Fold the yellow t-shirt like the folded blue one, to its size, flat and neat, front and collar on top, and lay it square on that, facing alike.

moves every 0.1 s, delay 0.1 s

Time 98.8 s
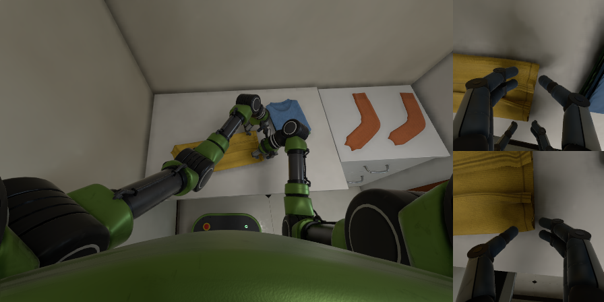C567 R541708333494600504598505521033t500475646i512524647m488524647e554653249 L534708367493600499598508520033t500525645i512476646m488475647e475634293

R500508500 L501508499
R500508500499500500500 L500508499500500502500
R499509499499500500500 L500509499
R499509499 L499509499499500502500
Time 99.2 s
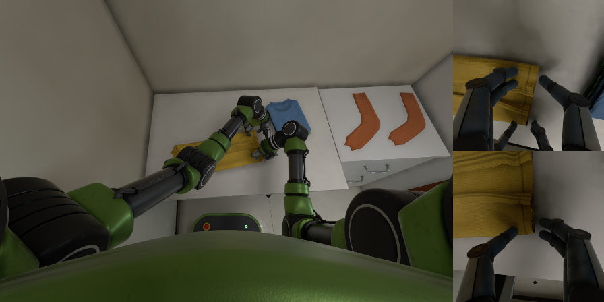C567 R542711333493600503598506520033t500475646i512524647m488524647e554653249 L534711367490600499597510520033t500525645i512476646m488475647e476633294

R499509499 L499509499
R500507500 L500507499
R500505500t500501500i500499500m500498500 L500506499500500501500
R499503499t500505499i500496499m500496499 L499504499t500493498i500505499m500506499
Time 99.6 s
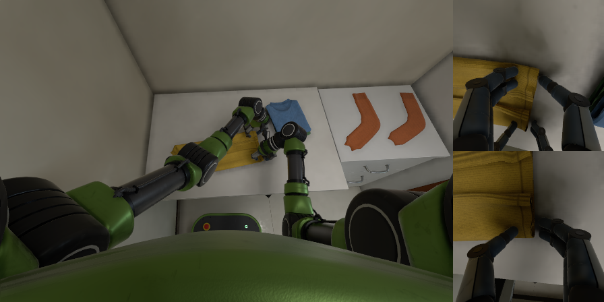C567 R542714334493600503598506520032t500475646i512524647m488524647e554653250 L535714367489599498597511520032t500525645i512476646m488475647e477631296

R498503499t500510497i500492498m500492498 L498503499500500501500t500485495i500512497m500513497
R497503499t500518494i500487496m500486496 L497502499t500475489i500520493m500521493
R497502499499500500500t500518493i500486496m500486496 L497501499500500501500t500472486i500524491m500524490
Rt500522489i500482493m500482493 L497500499t500482492i500516494m500517494
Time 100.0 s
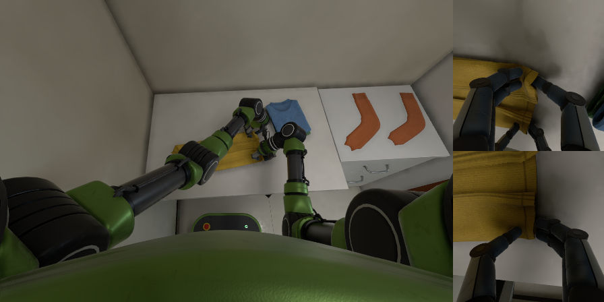C567 R541715334493600503598506521010t500487642i512515644m488514644e554653250 L534715367488599498597512520000t500506638i512489643m488490643e478631297

R498500498t500514494i500487496m500487496 L497499498500500501500t500492498i500510498m500509498
R497499498t500507498i500492498m500493498 Lt500495500i500507499m500507499
R497500498t500505499i500494498m500495499 L497500498
R497500498t500504499i500494498m500495499 L497500499500500501500t500496499i500506498m500505498
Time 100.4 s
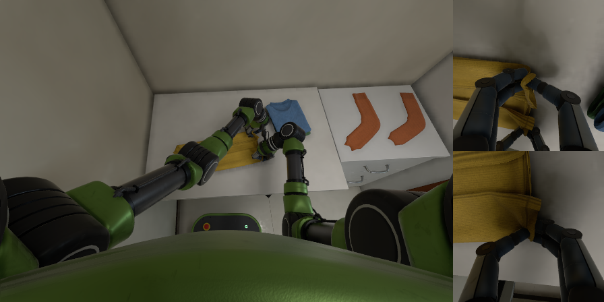C567 R541715333493600502598506520000t500494640i512510644m488508643e554653250 L534715367487599498597513520000t500506640i512490644m488491644e478631296

Rt500506499i500493498m500494499 L497500499t500496499i500506498m500506498
R497500499500500501500t500508497i500491497m500492497 L497500499
R497500499t500512494i500488495m500489495 L497500498t500493498i500508497m500508497
R497501499t500514493i500485494m500486494 Lt500485493i500515494m500514494
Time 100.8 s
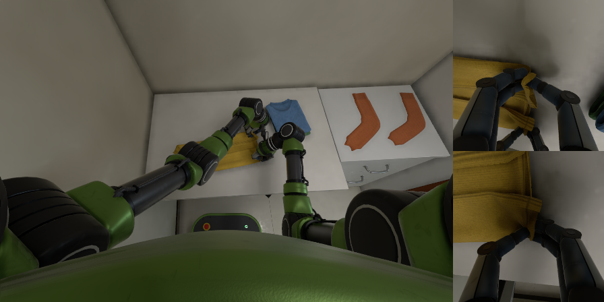C567 R540715333493600502598507520000t500495641i512510644m488508644e554653250 L533715367486599498597514520000t500506641i512490645m488491644e477631296

R497501499t500517490i500483492m500484492 L497501498500500501500t500482490i500518492m500517492
R497501499t500520488i500480491m500481491 L496501499t500479488i500521490m500520490
R497500498t500521487i500479490m500481490 Lt500479487i500521489m500521490
R497501498m500481490 L497501499i500521489
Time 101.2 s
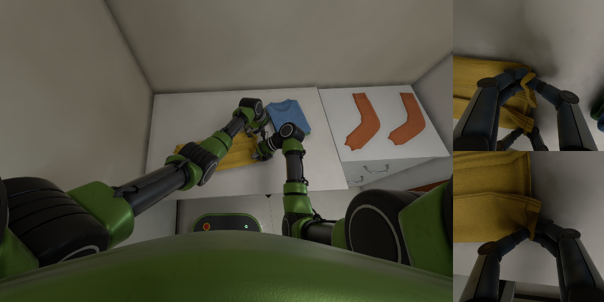C567 R540715333492600502598507520000t500495640i512509644m488507644e554653250 L533715366485599498597515520000t500505641i512491645m488492644e477631296

R497501498 L497501498t500479487
R497501499 Li500522489
hold
hold
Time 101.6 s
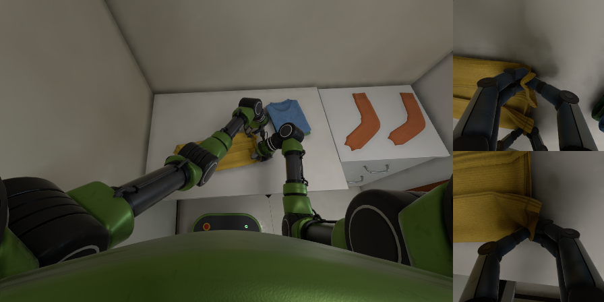C567 R539715333492600502598507520000t500495640i512509644m488507644e554653250 L532715366485599498597515520000t500505641i512491645m488492644e477631296

L498501499
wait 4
R499498499 L498497499
R498494498 L497494499
R497489498501500499500m500481490 L496489498500500499500m500520489
R496485497 L495484498500500498500t500478486
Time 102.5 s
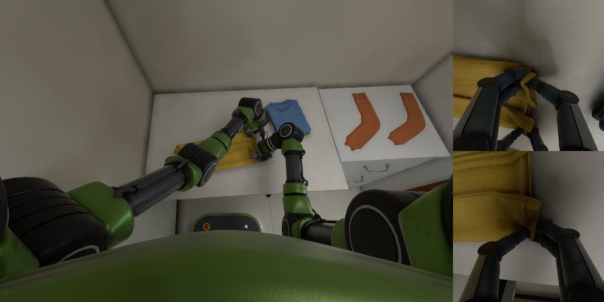C567 R539714333492600502598507520000t500495641i512509644m488507644e554653250 L532714366485599497597515520000t500505641i512491645m488492644e477632295

R496482497 L495481498501500497500
R495481497501500499500 L494480498501500497500
R494481497 L492481498501500497500
R493482497501500499500 L491481498501500497500
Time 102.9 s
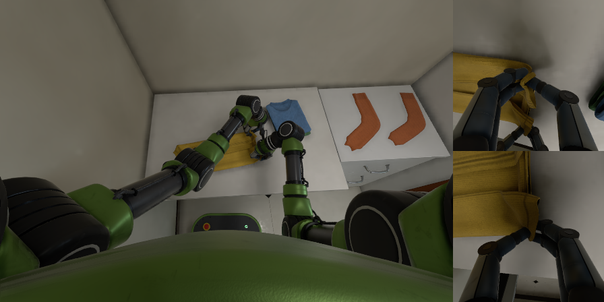C567 R538708332493600503598506520000t500495640i512508644m488507644e554653248 L530708366488599498597512520000t500505641i512491645m488492644e473636291

R492482497 L490481497500500497500
R491482497501500499500 L490482497500500497500
R491485497 L491485497500500497500
R492488497 L492488498
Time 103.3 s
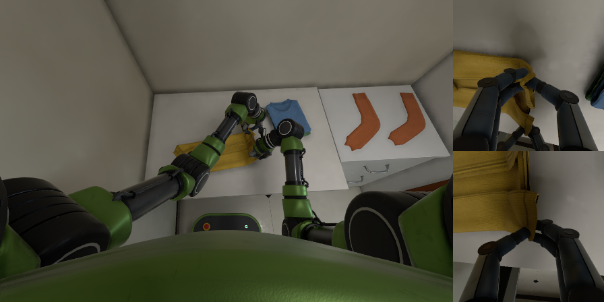C567 R535703332494600504598505520000t500495640i512508644m488507644e554653247 L528702365492600499598509520000t500505641i512491645m488492644e470639289

R495493498500500499500
R497496498 L497496499
hold
hold
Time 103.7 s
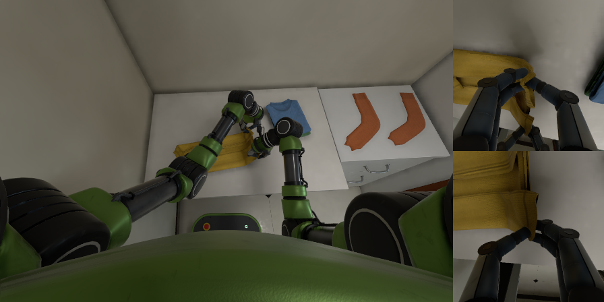C566 R539700334495600504598504520000t500495640i512508644m488507644e558653249 L531700367493600499598507520000t500505641i512491645m488492644e474638291

hold
R498496499 L497495498
R495492498 L495492498501500499500
R492487498 L492487497
R489484497501500499500 L489484497
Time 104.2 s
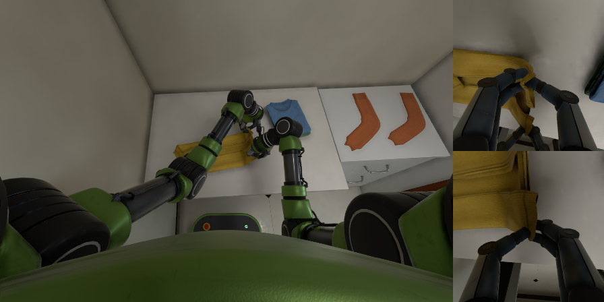C567 R533699331495600504598504520000t500495640i512508644m488507644e554653246 L525699365493600499598507520000t500505641i512491645m488492644e468640287

R486480496 L486480496
R483476495 L483476495500500499500
R479473495500500498500 L478473494
R475471494 L474472493500500499500
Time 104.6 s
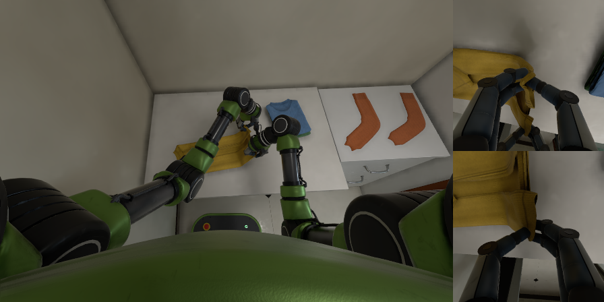C566 R534692333497600505598502520000t500495640i512508644m488507644e558653249 L526692366494600499598506520000t500505641i512491645m488492644e469641287

R471471493500500498500 L471472493500500499500
R468472492500500498500 L468472493
R465474491t500521487 L466473492500500499500
R463474491501500498500 L463474491
